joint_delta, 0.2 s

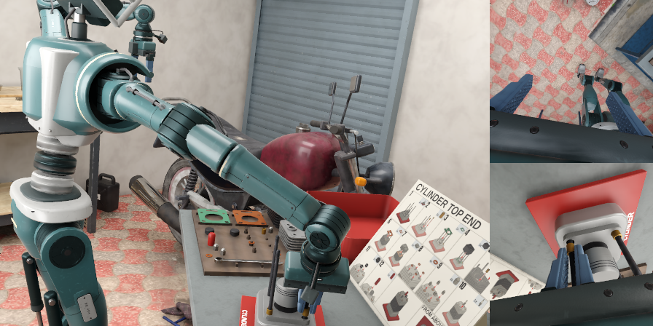R joints 91 92 -127 43 -39 75 -116, 252 -712 90, 24 32 -92, -80 59 0, 11. L joints -9 120 26 112 123 -92 32, 356 349 372, 0 0 -100, 0 -100 0, 110. Torso joints 488. Base. Camera -396 -1345 592, 57 78 -26, 82 -56 12

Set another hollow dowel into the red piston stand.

R481488477477560506469489 B500500500
